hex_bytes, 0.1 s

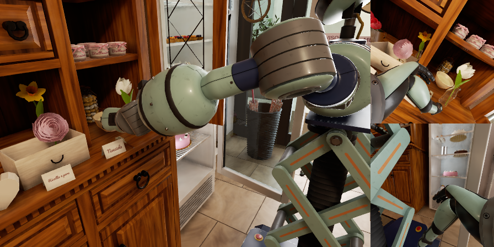R 649 754 1005, -52 75 -41, -83 -32 46, 96, tips 15 -12 123, 21 106 124, 4 106 126, -12 107 122. L -191 248 664, 10 44 89, 99 0 -12, 60, tips 15 -9 124, 24 -84 125, 7 -84 125, -10 -40 66. Camera 1296, -1 38 92, 100 3 0

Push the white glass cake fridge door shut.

7B377270C81E7E477300B800800800800800800800800800800800800800800800800800800608800800800800800800800800800800800800
